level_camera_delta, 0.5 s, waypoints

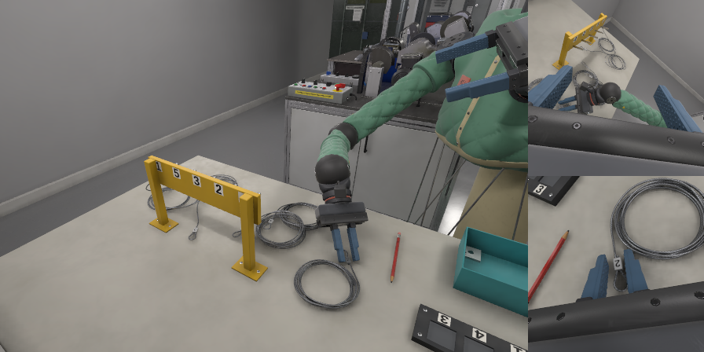R 186 497 496, 9 64 -76, -99 0 -11, 22. L 300 98 502, -85 39 36, 24 -32 92, 110. Camera 512, -1 50 87, 100 1 0

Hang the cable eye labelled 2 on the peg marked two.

R499500500500500500478 L500500500
